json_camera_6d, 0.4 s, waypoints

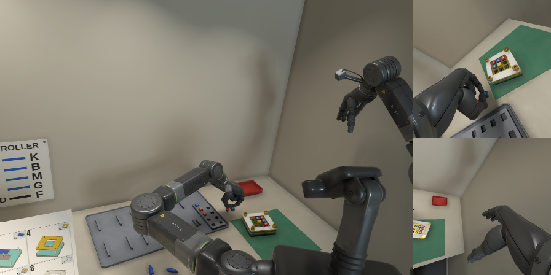R 465 -48 1008, -10 91 40, 14 -38 91, 96, tips 15 -12 123, 21 106 124, 4 106 125, -13 107 122, -28 104 102. L 106 285 1223, -4 90 43, -89 16 -43, 0, tips 17 -38 106, 19 -52 108, 6 -43 67, -10 -41 60, -21 -40 54. Base. Camera 1599, 10 -91 -39
{"right": {"position": [0.465, -0.048, 1.008], "rotation": [-0.985, -0.148, 0.091, 0.141, -0.381, 0.914], "gripper": 0.096, "thumb": [0.015, -0.012, 0.123], "index": [0.021, 0.106, 0.124], "middle": [0.004, 0.106, 0.125], "ring": [-0.013, 0.107, 0.122], "little": [-0.028, 0.104, 0.102]}, "left": {"position": [0.106, 0.285, 1.223], "rotation": [0.457, 0.398, -0.796, -0.889, 0.163, -0.429], "gripper": 0.000, "thumb": [0.017, -0.038, 0.106], "index": [0.019, -0.052, 0.108], "middle": [0.006, -0.043, 0.067], "ring": [-0.010, -0.041, 0.060], "little": [-0.021, -0.040, 0.054]}, "base": [0.000, 0.000, 0.000]}

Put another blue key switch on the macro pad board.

{"right": {"position": [0.465, -0.048, 1.008], "rotation": [-0.986, -0.146, 0.086, 0.136, -0.377, 0.916], "gripper": 0.096, "thumb": [0.015, -0.012, 0.123], "index": [0.021, 0.106, 0.124], "middle": [0.004, 0.106, 0.125], "ring": [-0.013, 0.107, 0.122], "little": [-0.028, 0.104, 0.102]}, "left": {"position": [0.197, 0.312, 1.196], "rotation": [0.321, 0.406, -0.856, -0.946, 0.102, -0.307], "gripper": 0.000, "thumb": [0.017, -0.040, 0.105], "index": [0.019, -0.051, 0.107], "middle": [0.006, -0.044, 0.067], "ring": [-0.010, -0.041, 0.060], "little": [-0.021, -0.040, 0.055]}, "base": [-0.001, 0.000, 0.001]}
